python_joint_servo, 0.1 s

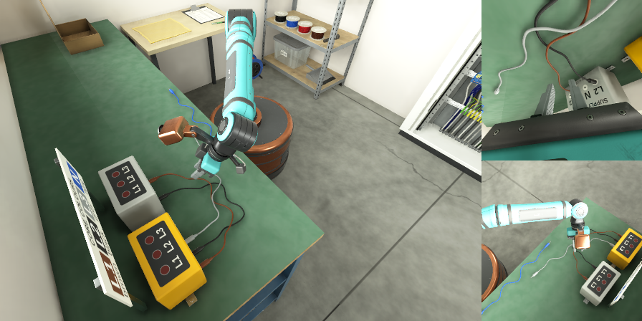R joints -72 24 74 -36 87 101, 436 747 90, 54 -24 -81, 42 91 1, 28. Camera 432 1234 695, -18 -62 -77, -96 29 -1
arm.servo_j([-1.263, 0.427, 1.294, -0.632, 1.511, 1.768])
arm.gripper.move(0.028)

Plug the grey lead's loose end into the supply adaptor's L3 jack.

arm.servo_j([-1.226, 0.360, 1.405, -0.571, 1.646, 2.027])
